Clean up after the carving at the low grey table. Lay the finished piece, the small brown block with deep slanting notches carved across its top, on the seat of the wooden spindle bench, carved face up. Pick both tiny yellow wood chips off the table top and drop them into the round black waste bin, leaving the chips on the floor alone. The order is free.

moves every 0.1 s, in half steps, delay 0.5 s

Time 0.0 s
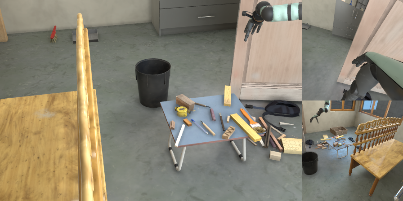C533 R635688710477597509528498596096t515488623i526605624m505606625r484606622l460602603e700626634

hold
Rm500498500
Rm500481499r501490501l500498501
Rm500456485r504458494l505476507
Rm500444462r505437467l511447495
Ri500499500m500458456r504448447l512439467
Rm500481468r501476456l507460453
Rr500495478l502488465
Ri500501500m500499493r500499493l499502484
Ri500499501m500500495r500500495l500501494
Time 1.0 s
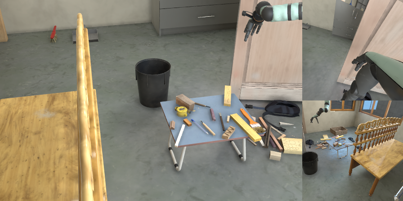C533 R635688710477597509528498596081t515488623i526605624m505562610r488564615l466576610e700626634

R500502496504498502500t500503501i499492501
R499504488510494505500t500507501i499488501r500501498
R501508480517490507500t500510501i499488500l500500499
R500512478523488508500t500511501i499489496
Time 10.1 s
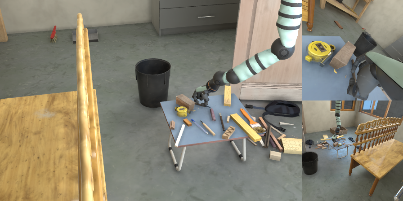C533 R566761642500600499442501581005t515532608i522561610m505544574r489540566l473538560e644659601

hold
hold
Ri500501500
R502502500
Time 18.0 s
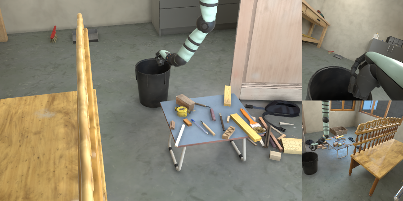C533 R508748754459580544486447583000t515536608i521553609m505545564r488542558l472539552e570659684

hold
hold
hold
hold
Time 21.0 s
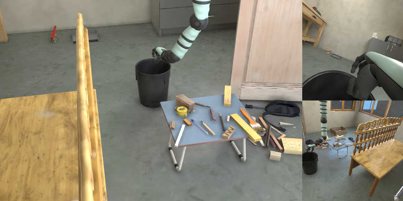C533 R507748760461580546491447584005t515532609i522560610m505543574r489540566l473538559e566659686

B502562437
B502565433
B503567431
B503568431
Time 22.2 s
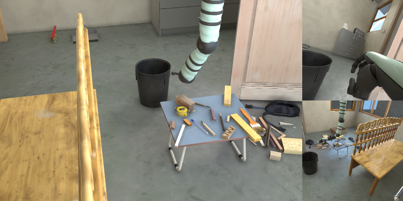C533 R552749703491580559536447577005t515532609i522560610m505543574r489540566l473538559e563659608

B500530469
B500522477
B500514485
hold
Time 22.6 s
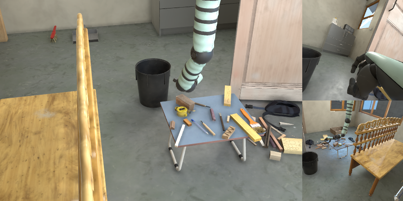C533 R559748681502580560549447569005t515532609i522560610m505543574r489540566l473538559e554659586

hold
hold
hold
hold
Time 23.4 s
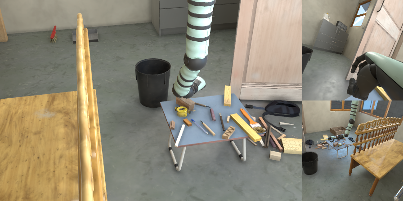C533 R562748670508580560555447564005t515532609i522560610m505543574r489540566l473538559e549659578

R503498484492498499500
R504494470482494499500
R509490453474492498500
R508488447472490498500
R503488450470488500500
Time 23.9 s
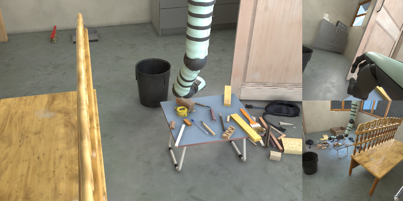C533 R562748669508580560555447564005t515532609i522560610m505543574r489540566l473538559e549659577

R505490450468488500500
R506492447468488500500
R506494447470488500500
R505500450470488502500
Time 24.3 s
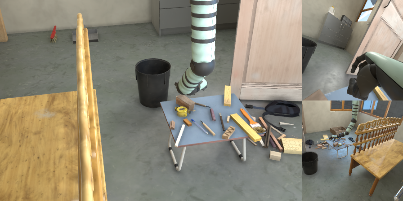C533 R563747660506589545551459576005t515532609i522560610m505543574r489540566l473538559e555657559

R505506452470488502500
R503514458474488502500
R504522466480492503500
R505528480488496503500
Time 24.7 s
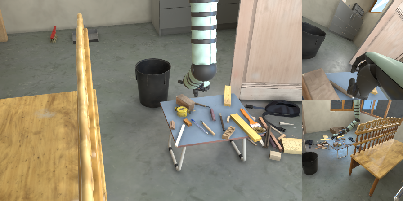C533 R564746647503598522543479588005t515532609i522560610m505543574r489540566l473538559e551654544

R502530494494498500500
R500520498
R502508500
hold
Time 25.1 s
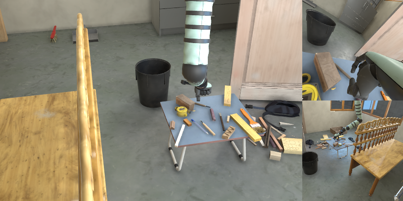C533 R565749637500600503536497593005t515532609i522560610m505543574r489540566l473538559e542652542

hold
hold
R500500500
hold
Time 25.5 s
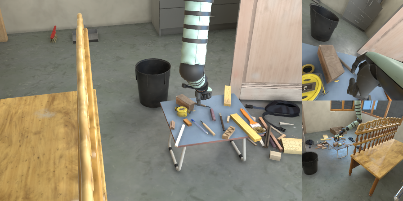C533 R565753635500600500535500594005t515532609i522560610m505543574r489540566l473538559e541653544

hold
R492516499
R486530497
R486532497
R484530499
R484530499
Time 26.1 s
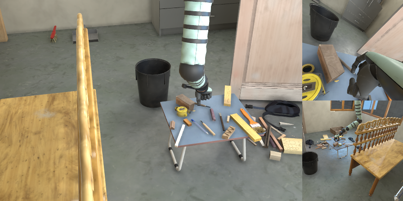C533 R565753636500600500535500594005t515532609i522560610m505543574r489540566l473538559e541653544

R488528499
R490524499
R492520499
R496512498
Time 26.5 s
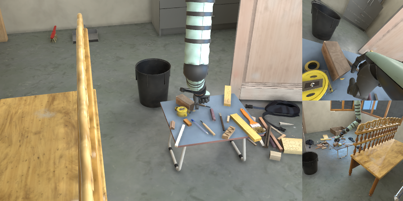C533 R562760635500600500535500594005t515532609i522560610m505543574r489540566l473538559e547654547

hold
hold
Rt501503500i500497500
Rt500504500i499495500
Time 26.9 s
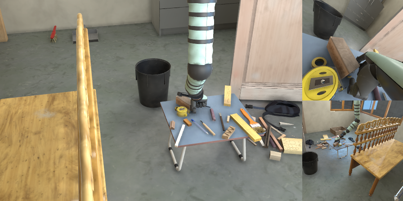C533 R560766635500600500535500594004t515533608i522560610m505543574r489540566l473538559e550656551

hold
Rt500503501i500496501
Rt500502501i499496501
Rt500502501i499496501
Rt501500499i500499499
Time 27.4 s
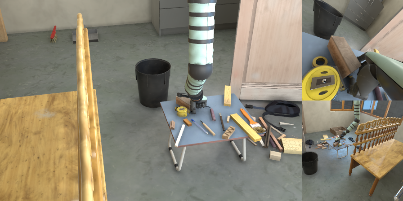C533 R560766635500600500535500594001t515535608i522558609m505543574r489540566l473538559e550656551

Rt501502498i500498497m500500497r500500498l500500498
R502500498r500500497
R504492500t500503499i500497499m500500497l500500497
R506484502m500500497r500500497
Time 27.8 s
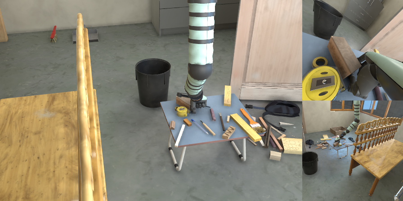C533 R560766635500600500535500594000t515537608i521553610m505543574r489540566l473538559e550656551

R510480501m500500497r500500497l500500498
R510478501m500500497l500500498
R510476501i500497498m500500497r500500497l500500498
R514472503m500500497l500501498
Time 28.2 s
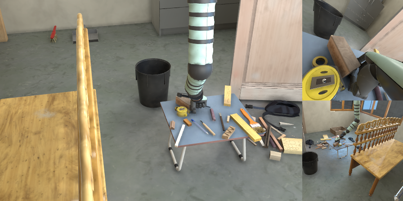C533 R560765635500600500535500594000t516538607i521553608m505544571r489540563l473538557e550655550

R516468505502498500500
R517470515506496500500m500501498r500501499l500501499
R516472529512496497500
R517476543520494495500
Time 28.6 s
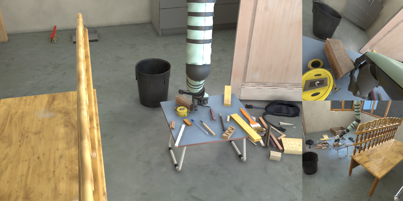C533 R562760635500600500535500594000t515538608i521552609m505544568r489540560l473538554e547654547

R516482551526490494500r500501499l500501499
R514486555528490492500
R514490559529490490500
R512492561529488490500
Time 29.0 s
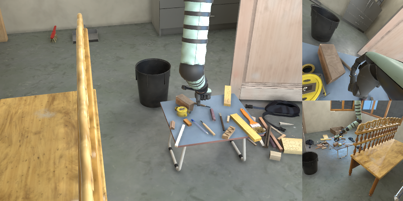C533 R566753639501600505533495594000t515538608i521552609m505544565r488541558l473539553e541654546

R512494561529488490500
R510496559529490488500
R510498557529490488500
R508498552525490490500
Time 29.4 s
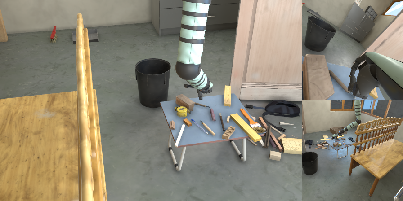C533 R569750652506597525524474593000t515538608i521552609m505545565r488542557l472540552e539656553

R507498546521492491500
R504500536518494493500
R504502528514496495500
R503500518508498497500
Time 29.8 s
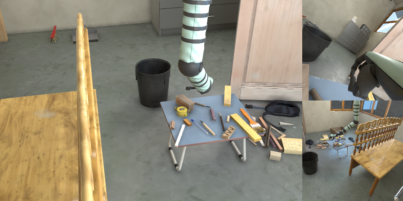C533 R572749666512588547513452587000t515538608i521552609m505545565r488542557l472540552e544658566

hold
hold
hold
hold
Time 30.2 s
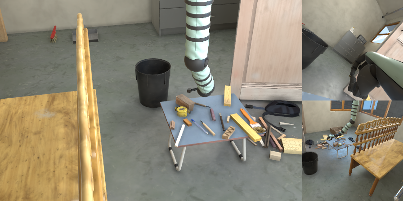C533 R573748675514579559506439579000t515538608i521552609m505545565r488542557l472540552e551659578

R502500502 B501498502
B506492507
B513485514
B519477521
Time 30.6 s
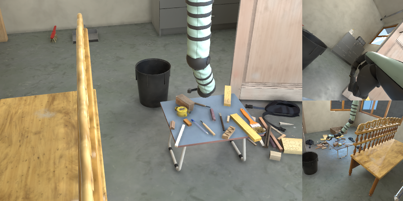C533 R573748676514579560506439579000t515538608i521552609m505545565r488542557l472540552e552659579

B525469527
B530463533
B535459538
B538455541
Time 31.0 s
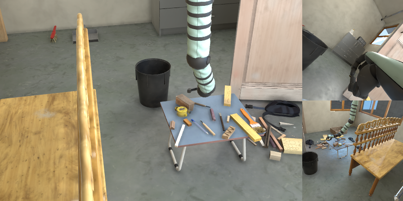C533 R571748680513579560504439579000t515538608i521552609m505545565r488542557l472540552e551659584

B541452544
B542451545
B542451545
B541451545
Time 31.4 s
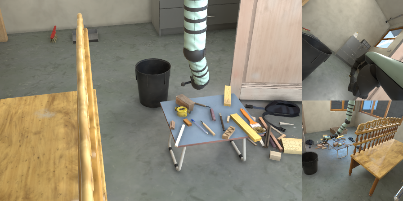C533 R559748703507579561496439579000t515538608i521552609m505545565r488542557l472540552e548659604

B539454543
B537457540
B533462535
B527467530
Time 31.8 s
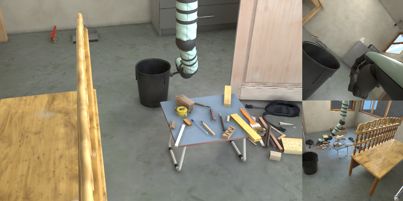C533 R537748732498579562485439578000t515538608i521552609m505545565r488542557l472540552e540659632

B522473524
B516480518
B509489511
B503496504
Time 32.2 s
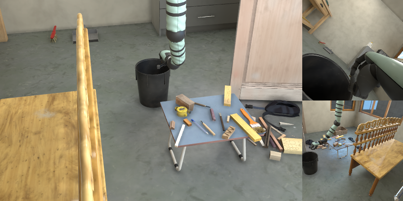C533 R513748754490579561475439575000t515538608i521552609m505545565r488542557l472540552e530659656

hold
hold
hold
hold
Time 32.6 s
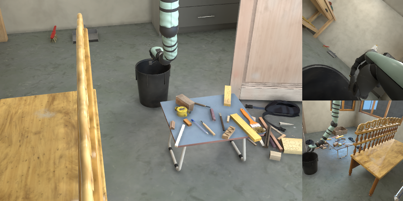C533 R501748764487578561471439573000t515538608i521552609m505545565r488542557l472540552e524659667

hold
Rt500504499i500497499
Rt500502501i500499502
Rt499494509i501511512m500499501r500500501
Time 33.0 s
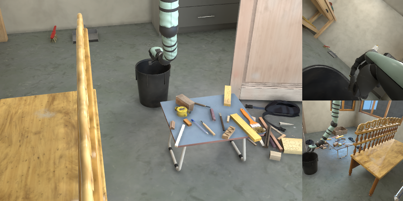C533 R502748763487579560471439574000t515538608i521552609m505545565r488542557l472540552e524659667

Rt498474517i503533518m500499505r500499503l500499501
Rt500458515i504547513m500499507r500499505l500499504
Rt501461507m500499507r500498507l500499505
Rt502474499i502518498m500500505r500499506l500499505
Rt501487498i501508498l500499504
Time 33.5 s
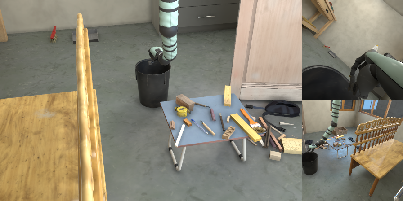C533 R502748763487579560471439574000t515538609i521552611m505545565r488542557l472540552e524659667

Rt500493498
Rt500497499
Rt500502501i500499501
R500494500500496498500t500507502i500495501
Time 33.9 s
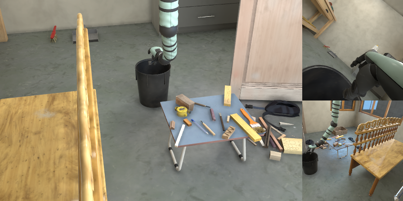C533 R502748763487579560471439574059t515497625i525599626m505543572r489540564l473538556e524659667

R500482498501490492500t500509501i499492500
R502470496503486488500t500511500i499490500
R499464492503482486500t500511500i499490500
R499462492503480486500t500511500i499490500
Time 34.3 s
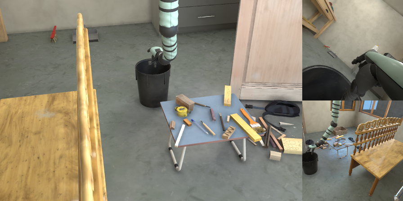C533 R502748763487579560471439574071t515488623i526604625m505543574r489540566l473538559e524659667

R502462496505480486500t500510500i499490500
R502468496503482486500t500511500i499489500
R500472498503484488500t500505500i500494500
R500478496501488492500t500510499i499490499m500500499r500500499l500500499
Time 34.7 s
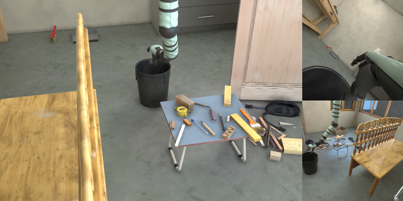C533 R502743763487579560461440570054t515499624i525594625m505543574r489540566l473538559e523659661

R500482498502490494500t500498500i500499500m500500501r500500501l500500501
R500490498502494496500t500501500i500497500m500500501r500500501
Rt499500500i500498500r500500501l500500501
Rt501516498i499484497m500500498r500500498l500500498
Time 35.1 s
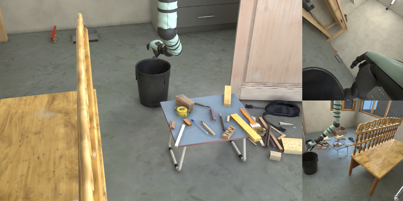C533 R502735762488579560444444562035t515512625i524581626m505543574r489540566l473538559e521659657

Rt500501500i500500501m500500499r500500499l500500499
Rt500499500i500504501
Rm500500501r500500501l500500501 B499502500
B496506499
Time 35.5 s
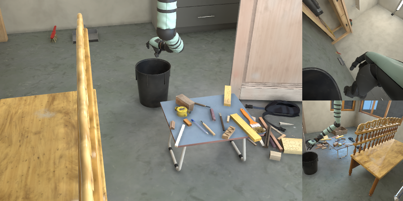C533 R502732761487579560438446557031t515514624i523577625m505543575r489540567l473538560e521659656

B492511498
B489516498
B486521497
R500500498 B482526496
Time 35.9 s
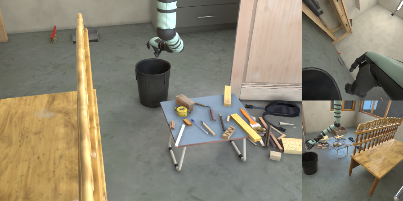C533 R502732761487579561438446557026t515518624i523574626m505543574r489540565l473538559e521659656

B479531496
B476535495
B473539494
B470543494
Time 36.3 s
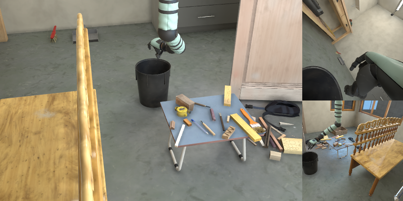C533 R506732755488579561439446558027t515517624i523576626m505543574r489540566l473538560e524659648

B468547494
B466550493
B465552493
B463554492
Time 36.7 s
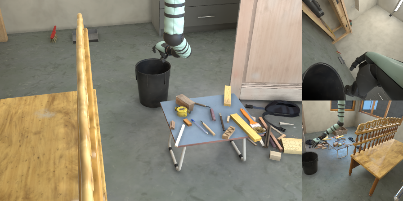C533 R515732740488579561440446559027t515517624i523576626m505543574r489540566l473538560e532659631

B462556492
R502500498 B461557492
B460558492
B460558492
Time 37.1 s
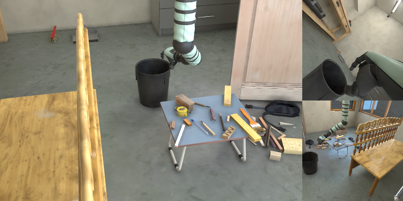C533 R528732716490579561441446560027t515517624i523576626m505543574r489540566l473538560e543659607

B461558492
B461558492
B461556492
B462555492
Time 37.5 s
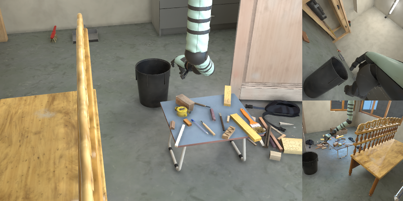C533 R542732688491579561442446561027t515517624i523576626m505543574r489540566l473538560e555659578

B464553492
B466550493
B468547494
B470544494
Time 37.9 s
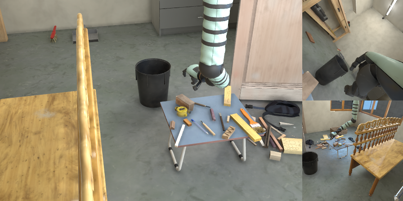C533 R556732659493579561444446563027t515517624i523576626m505543574r489540566l473538560e567659549

B472541494
B475537495
B478532495
B481527496
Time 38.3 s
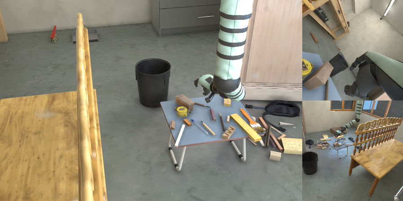C533 R569732632494579561445446564027t515517624i523576626m505543574r489540566l473538560e576659523

B485522497
B488517498
B491513498
B495508499
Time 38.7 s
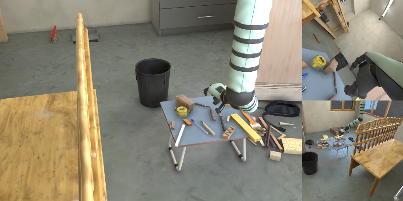C533 R577732612495579562447446565027t515517624i523576626m505543574r489540566l473538560e582659504

hold
hold
hold
hold
